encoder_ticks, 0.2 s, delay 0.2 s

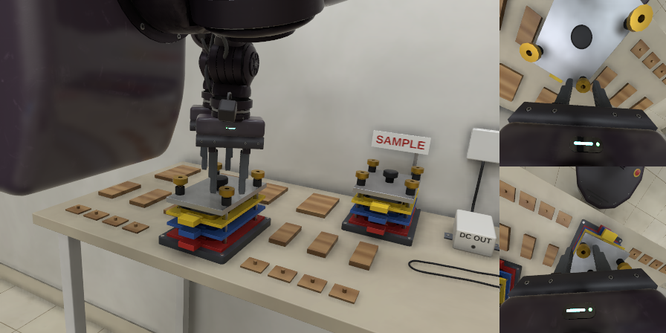R joints 109 22 -111 119 -70 8 155, 366 -48 130, 0 0 -100, -52 85 0, 38. L joints 120 9 -133 96 -50 25 -154, 491 54 124, 0 0 -100, -52 85 0, 38. Torso joints 742. Base. Camera -201 -371 354, 86 43 -28, 46 -89 6
3287,2293,789,3405,1254,2143,3809,38,3410,2155,536,3140,1479,2335,293,38,742,0,0,2048

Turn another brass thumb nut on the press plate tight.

3337,2273,733,3411,1316,2167,3236,38,3336,2204,636,3119,1362,2280,820,38,743,0,0,2048
